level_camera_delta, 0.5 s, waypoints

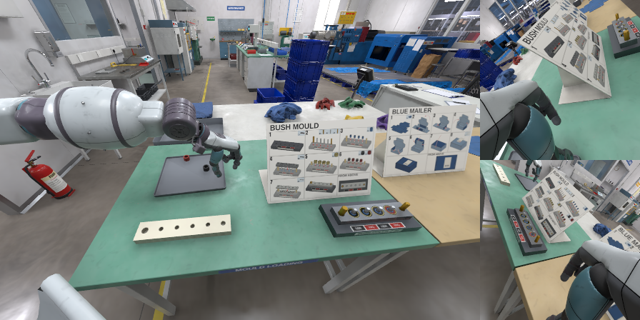R 802 341 231, -1 100 0, -69 -1 72, 45, tips 21 13 153, 21 103 155, 9 54 93. L -48 404 439, 1 100 0, -81 1 -58, 30, tips 21 -23 153, 22 -93 155, 8 -54 93. Base. Head 26 39. Camera 1374, 0 64 77, 100 0 0

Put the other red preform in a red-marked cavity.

R500500500500500500501t500500500i500500500m500500500 L351530628500532500500t500501500i500499500m500500500 B500500500
